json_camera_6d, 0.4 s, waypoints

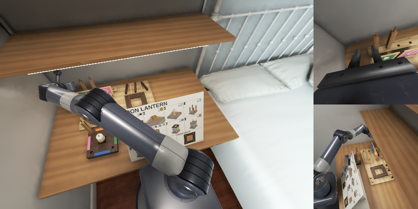R -522 -112 787, -21 -26 94, 96 -23 15, 34. Base. Camera 735, 0 -60 -80
{"arm": {"position": [-0.522, -0.112, 0.787], "rotation": [-0.181, -0.936, -0.303, 0.961, -0.234, 0.149], "gripper": 0.034}, "base": [0.000, 0.000, 0.000]}

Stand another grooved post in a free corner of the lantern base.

{"arm": {"position": [-0.484, -0.132, 0.805], "rotation": [-0.179, -0.945, -0.273, 0.956, -0.233, 0.180], "gripper": 0.034}, "base": [0.000, 0.000, 0.000]}
